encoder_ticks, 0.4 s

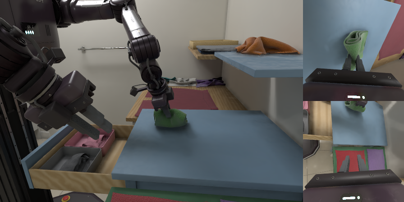R joints 103 97 -116 130 -43 -1 22, 429 -263 335, 45 43 -78, 86 0 50, 24. L joints 93 -1 -124 71 -77 -9 -19, 549 94 223, 26 40 -88, 0 91 42, 12. Torso joints 774. Base. Camera 586 -579 510, -14 93 -33, 99 14 -4
3218,3151,731,3529,1557,2034,2299,24,3102,2037,633,2860,1173,1950,1835,12,774,0,0,2048

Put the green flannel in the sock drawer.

3228,3145,702,3521,1573,2028,2290,24,3093,2033,626,2851,1182,1948,1835,9,794,0,0,2048
